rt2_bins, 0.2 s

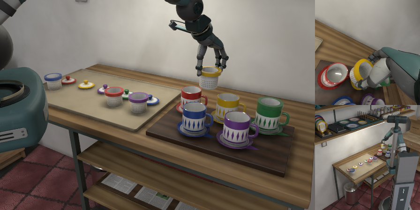R 674 117 196, -1 0 -100, 99 16 -1, 70, tips 15 4 124, 21 89 125, 4 89 125. Base. Camera 162 -597 484, 37 82 -44, 91 -41 0

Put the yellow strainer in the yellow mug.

0 149 105 123 128 127 119 106 128 128 128 128 128 128 128 128 128 128 128 128
